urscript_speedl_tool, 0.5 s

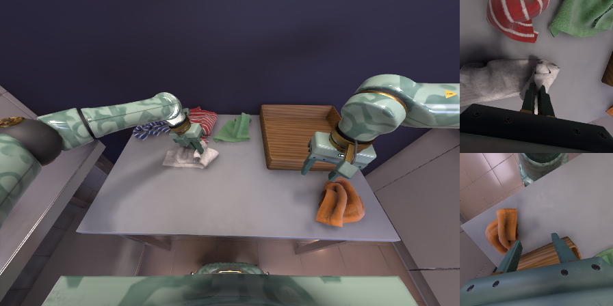R 237 357 211, 0 100 -1, -96 0 27, 60. L -123 479 387, 32 95 -5, 92 -32 -23, 7. Base. Head 0 52. Camera 1337, 0 79 62, 100 0 0

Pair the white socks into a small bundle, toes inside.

speedl(in_tool([0.000, 0.000, 0.000, 0.00, 0.00, 0.00]), a=5) # right
rq_move(117) # right
speedl(in_tool([-0.003, -0.049, 0.018, -0.40, 0.13, -0.41]), a=5) # left
rq_move(245) # left
set_base([0.000, 0.000, 0.000])
set_head([0.00, 0.00])
